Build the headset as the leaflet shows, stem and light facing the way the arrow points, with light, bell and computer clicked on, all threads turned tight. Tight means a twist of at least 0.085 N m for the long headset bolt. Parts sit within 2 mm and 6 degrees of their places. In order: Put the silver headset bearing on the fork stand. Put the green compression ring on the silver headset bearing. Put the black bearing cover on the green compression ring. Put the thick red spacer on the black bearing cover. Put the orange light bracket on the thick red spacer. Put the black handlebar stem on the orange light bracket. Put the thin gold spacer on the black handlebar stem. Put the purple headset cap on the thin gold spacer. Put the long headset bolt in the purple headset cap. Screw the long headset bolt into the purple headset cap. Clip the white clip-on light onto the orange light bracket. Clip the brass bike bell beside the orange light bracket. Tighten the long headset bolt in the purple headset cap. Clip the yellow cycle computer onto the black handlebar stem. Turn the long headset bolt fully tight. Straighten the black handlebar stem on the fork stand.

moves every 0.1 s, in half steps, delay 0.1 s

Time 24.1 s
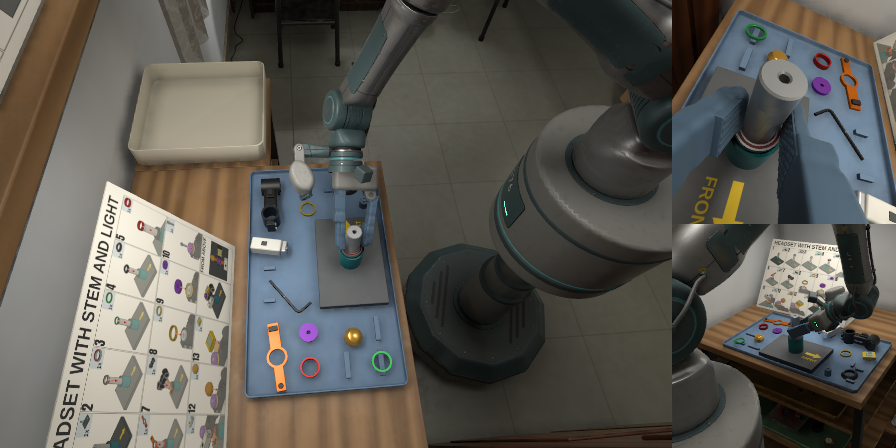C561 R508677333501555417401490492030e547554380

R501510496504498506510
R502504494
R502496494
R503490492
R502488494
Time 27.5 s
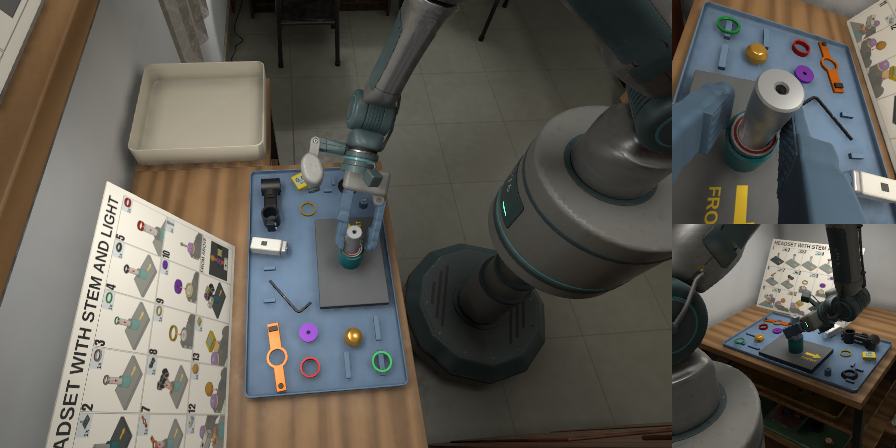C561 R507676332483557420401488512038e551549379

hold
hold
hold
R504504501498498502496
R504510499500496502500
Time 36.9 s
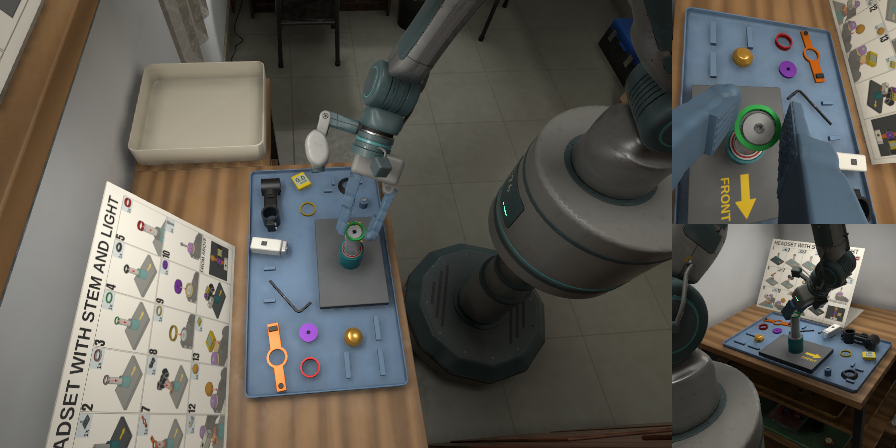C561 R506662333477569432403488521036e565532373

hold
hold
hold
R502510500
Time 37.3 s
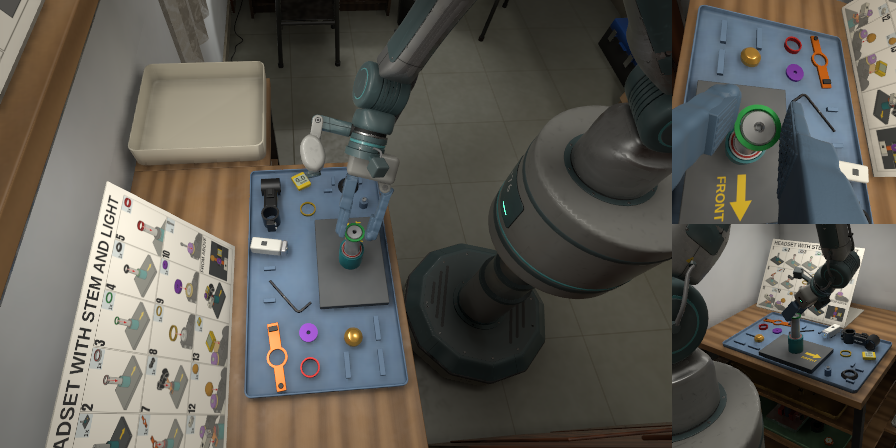C561 R507663332480569431402488516036e564533373

R502526500
R502540500
R502548500
R502552500
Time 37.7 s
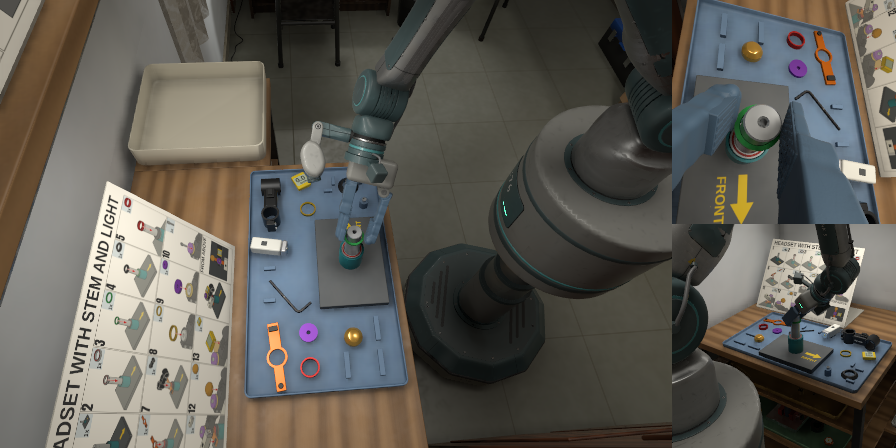C561 R507669332480569431402488516036e559538373

R502548500
R502538500502500502500
R502524500
R502512500
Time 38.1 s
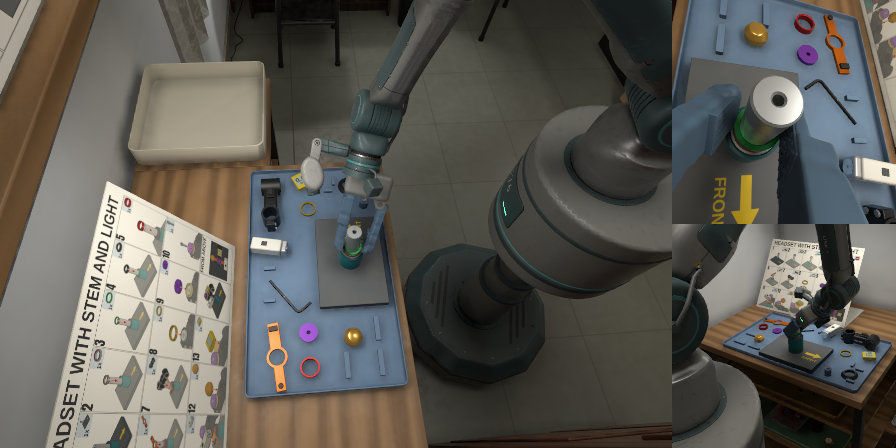C561 R507678332481569431402488516036e554544374

hold
hold
R502502500502502502500
R502500502502506502500
R502500502500508502500
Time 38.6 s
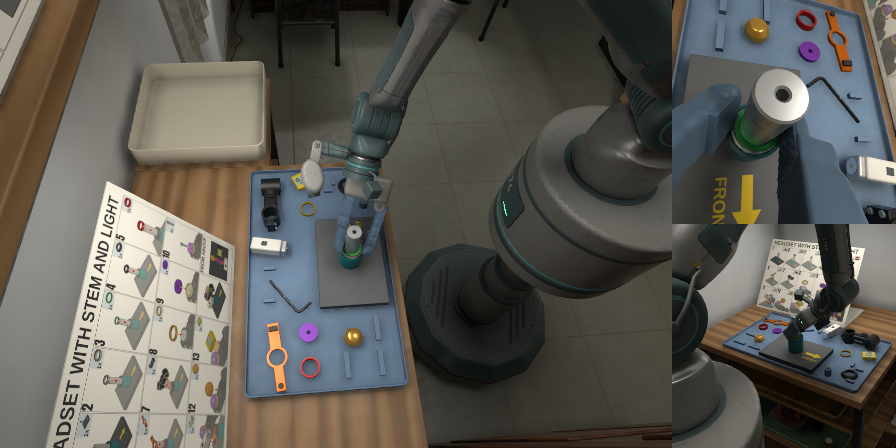C561 R507679332480570431402489517036e554544374

R502502502500510502500
R502502502500512502500
R502502502502512502500
R502504502502510502500
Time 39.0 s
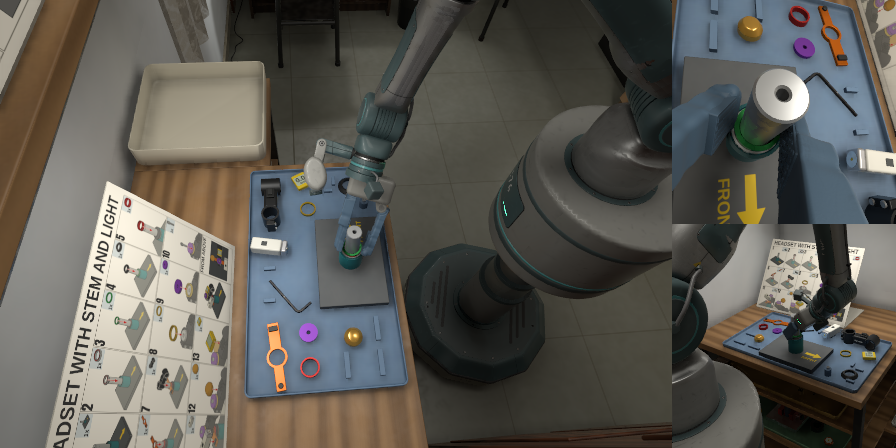C561 R506679333475569432404489524036e554543373

R502504502500508502500
R502504500500502502500
R502504500502494502500
R504504498502488502500
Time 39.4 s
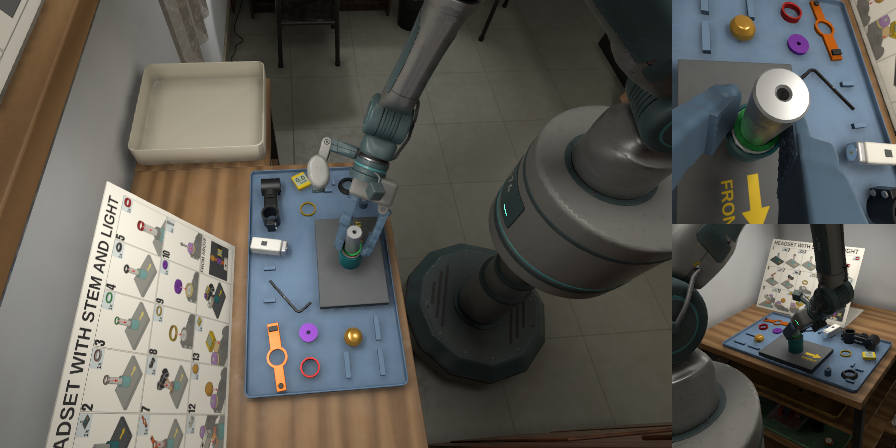C561 R506679333473569433404489527036e554543373

R504504498502484502500
R504504498500486502500
R504504498502488502500
hold
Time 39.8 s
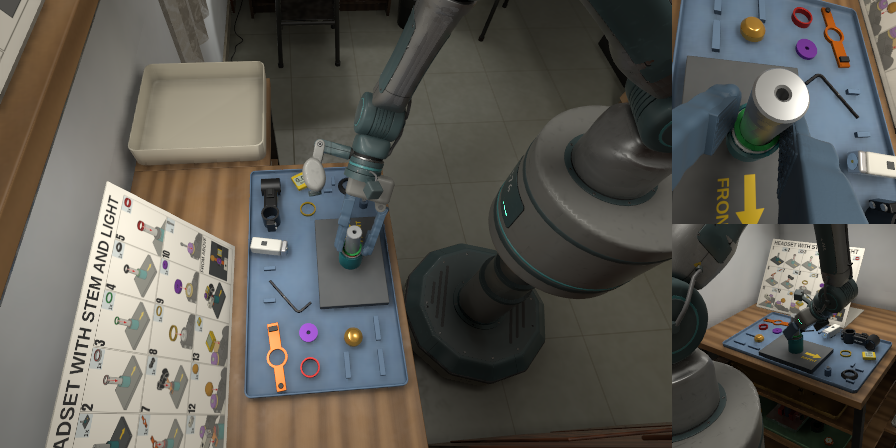C561 R507679333480569431402489517036e554544374

R502504500502496502500
R502504500
hold
hold
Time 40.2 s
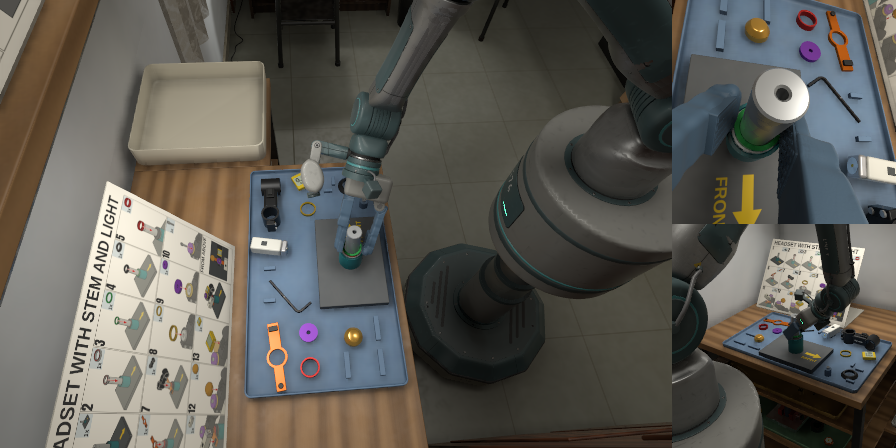C561 R507679333481569431402489516036e554544374

R502502500
R502498500502500504510
R502498500502500504507
hold
R504498498500500502500
hold
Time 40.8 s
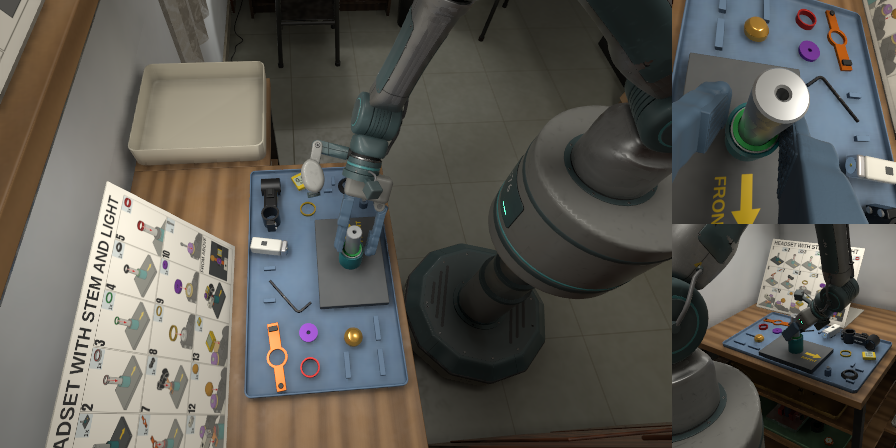C561 R506679333480570431402488516043e554544374

R502496500
R500496500
hold
hold
hold
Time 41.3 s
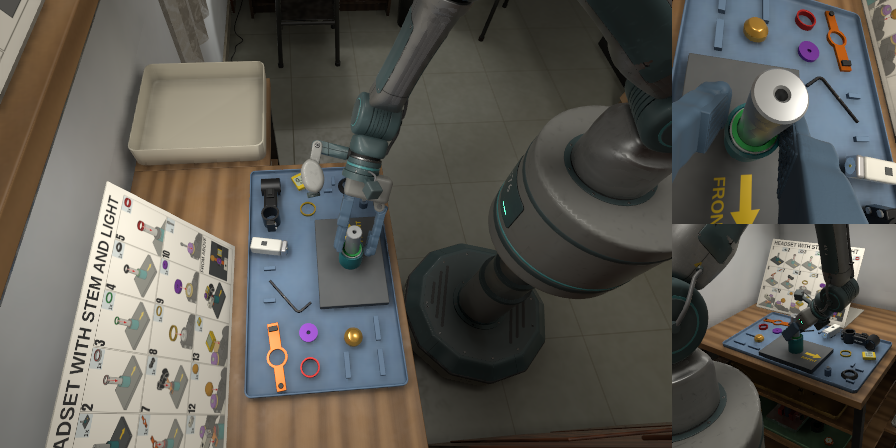C561 R506679332480569431402488516043e554544374

R503486514
R507476530500498500500
R510466552502494500500
R511464563506486498508
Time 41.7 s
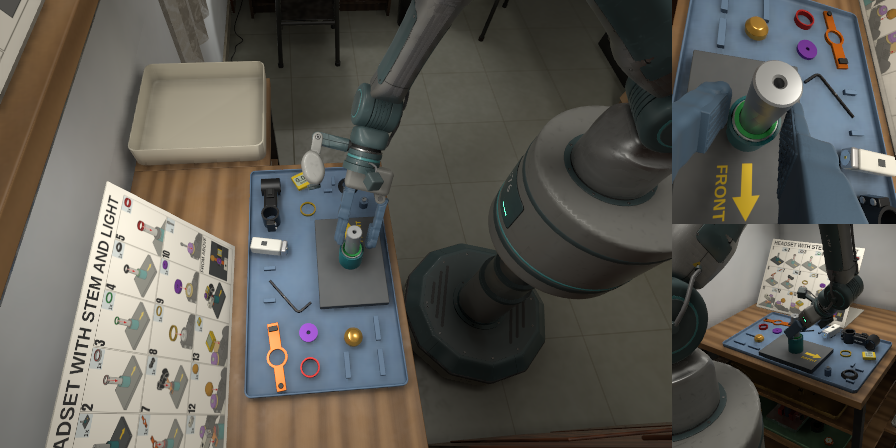C561 R507675338481570431402488514043e557541378

R506478563516466499500
R503500554524448500500
R503514547530438503500
R506516543532436504500
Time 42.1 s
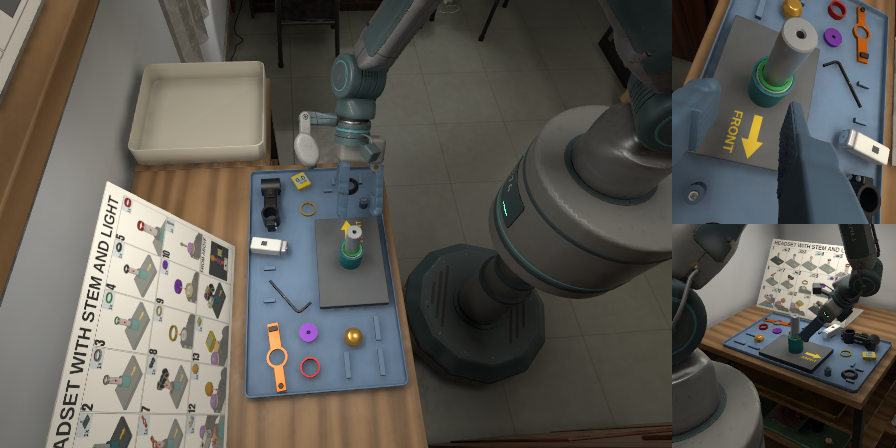C561 R508673351502579439403487480051e557541380

R507516539531436509500
R508516537527434513500
R509516539525434516500
R507518539525436517500
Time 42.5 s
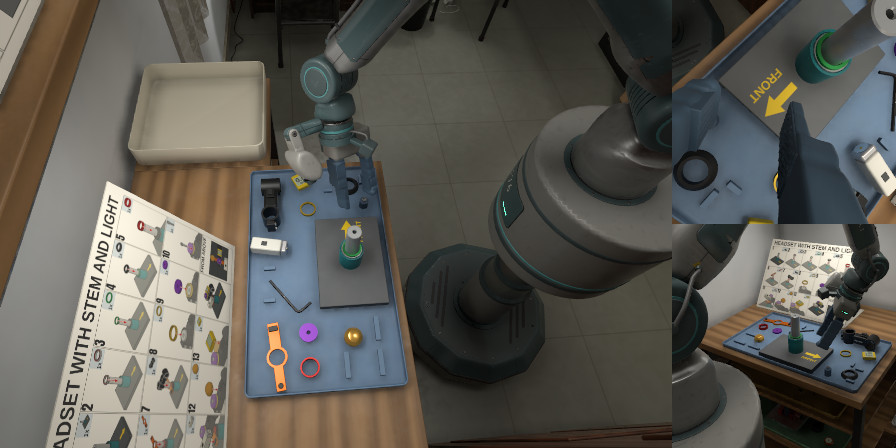C561 R509678360519592465428488431051e555542376

R508520540522438520500
R509520541519436524500
R511522545516436525500
R509526547513438527500
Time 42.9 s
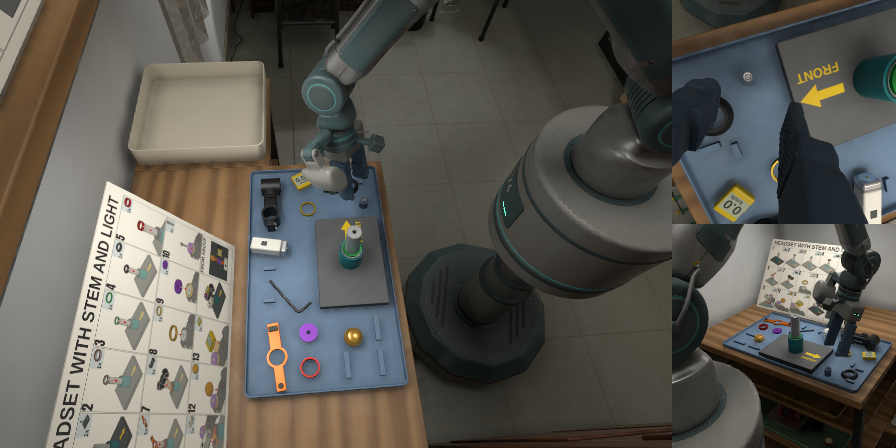C561 R510682368516597483464489407051e556541373

R507536546510438528500
R508542545506442527500
R507540533504458520500
R504534516502476512500
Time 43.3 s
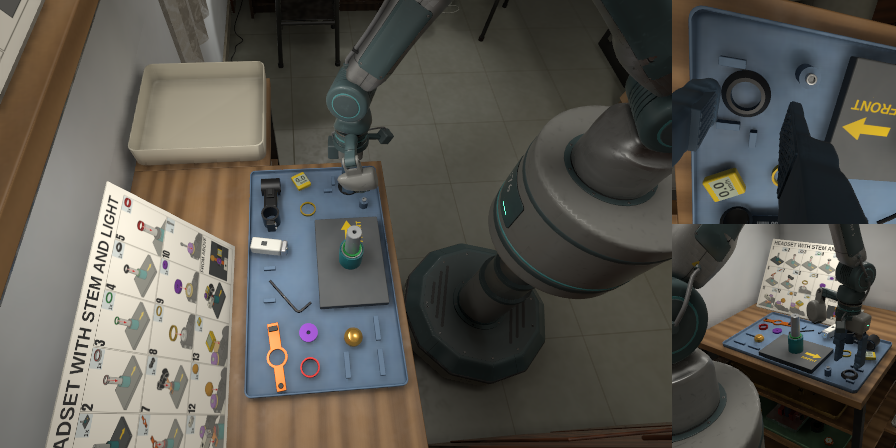C561 R512691377502600491507491401051e556542376

R502518504
hold
R502498500502500500500
hold
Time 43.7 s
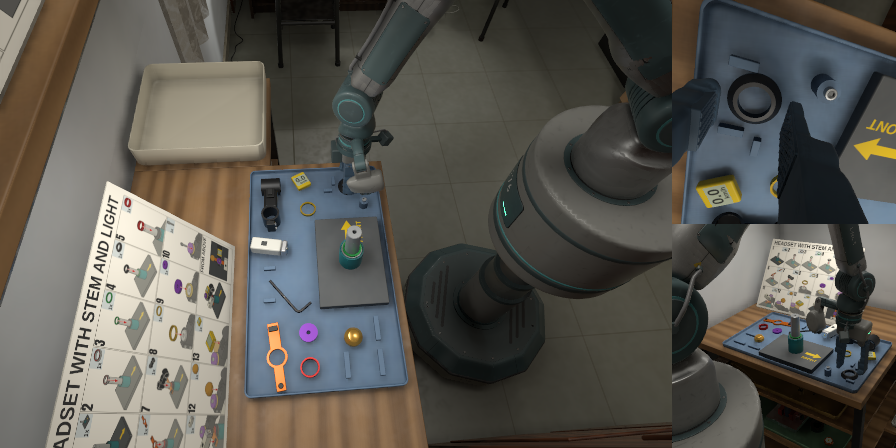C561 R512693377501600491510491401051e555543377

R502498500500500500500
hold
hold
R502506500
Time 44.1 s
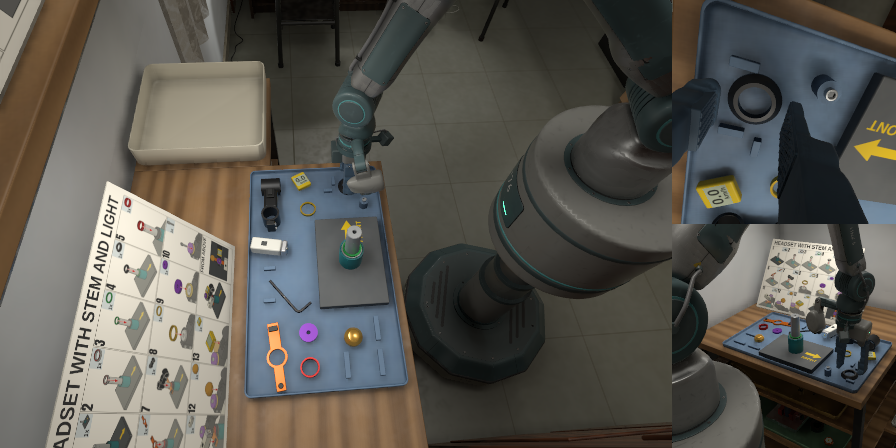C561 R512693377501600491510491401051e555543377

R504514500
R504520502
R502522502
R502518502
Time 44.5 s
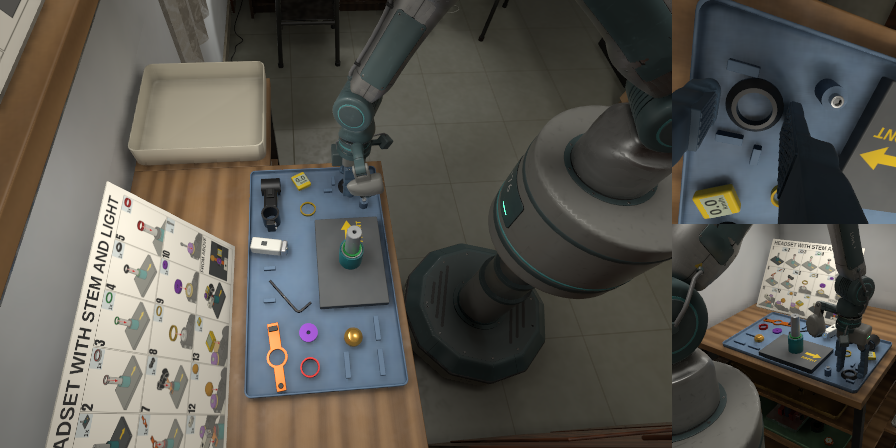C561 R512698378501600491510491401051e553546377

R502512502
hold
hold
R502504500
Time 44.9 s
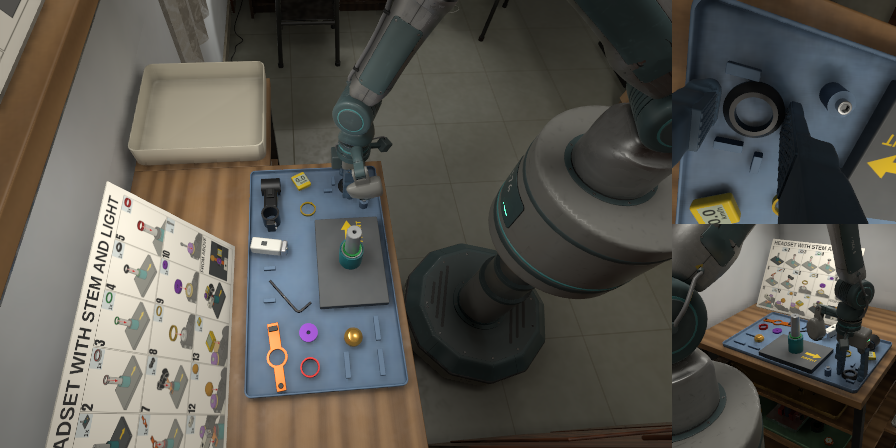C561 R512699378501600492510492401050e552547377

hold
R502504500498500500490
R502506500498500500490
R504506500498500500490
R504506498498500500495
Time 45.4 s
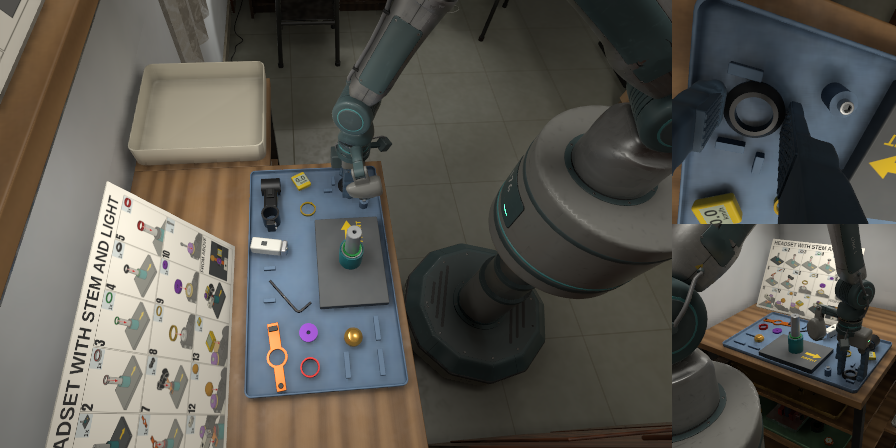C561 R512699378501600493509492401046e552547377

hold
hold
R502506496
R501506486
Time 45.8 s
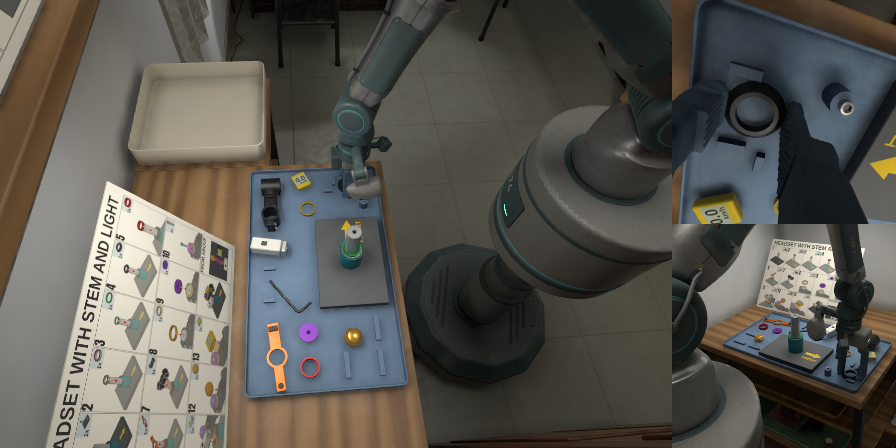C561 R512699378501600493509493401046e552547377

R500506476
R501506466496498500500
R504510462496496500500
R506510460496490500500
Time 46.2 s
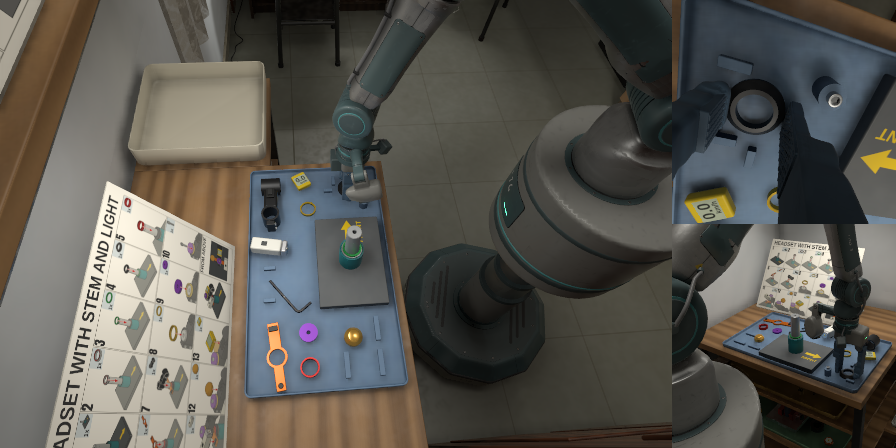C561 R511698375500600494510494401044e552547374

R508510461494484499500
R508510465494476499508
R509510469492468497500
R509510477493464496500
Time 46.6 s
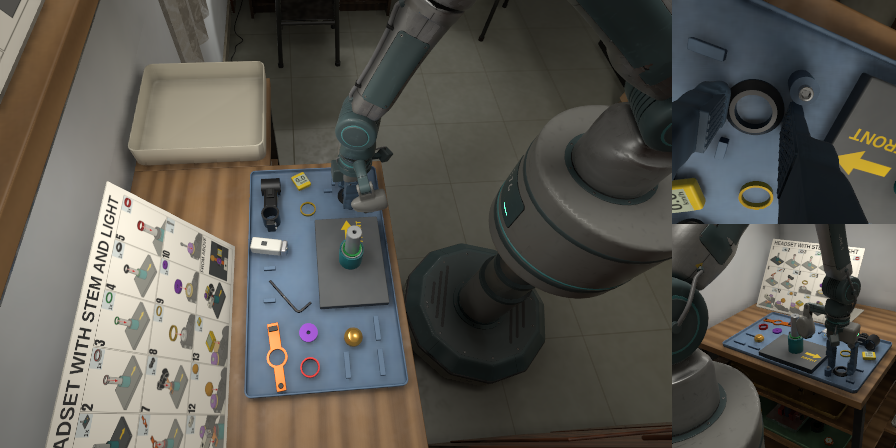C561 R512698369501600495522495403044e552546370

R509510484494462498500
R509508486494462498500
R508508490494464498500
R507508495495464497500
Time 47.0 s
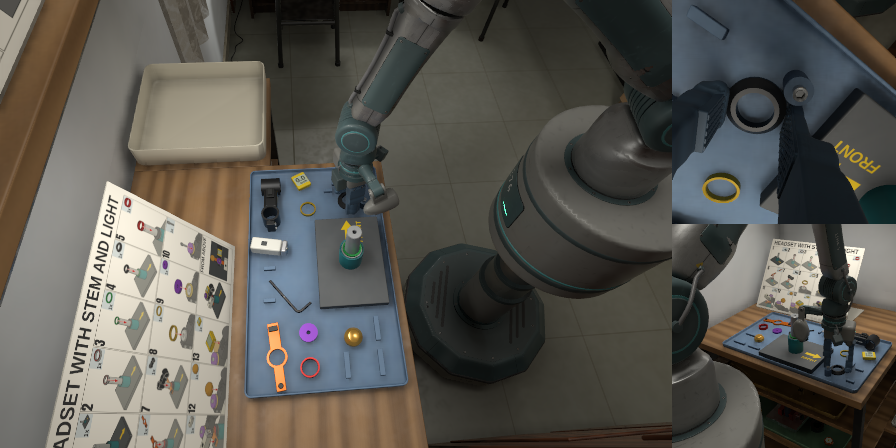C561 R513698367503600495546494412045e552546369

R505508496495462497500
R503508495497462498500
R502508497497462498500
R501508496497464497500
